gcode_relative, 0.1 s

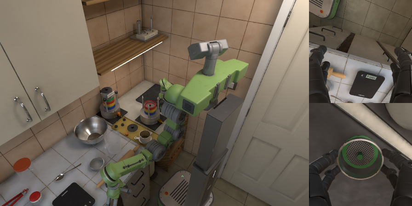R 542 -230 51, 0 0 -100, 71 70 -1, 81, tips 19 -49 147, 18 48 147, -18 49 147, -18 -50 147. L 78 638 183, 0 0 -100, -45 89 0, 126, tips 18 74 147, 18 -74 147, -18 -74 147, -18 74 147. Base. Camera -384 824 1221, 55 -55 -63, -71 -71 0

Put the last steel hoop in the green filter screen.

T1 G91 G1 X-0.2 Y-0.2 Z-4.5 A0.0 B0.0 C0.0 S66.1
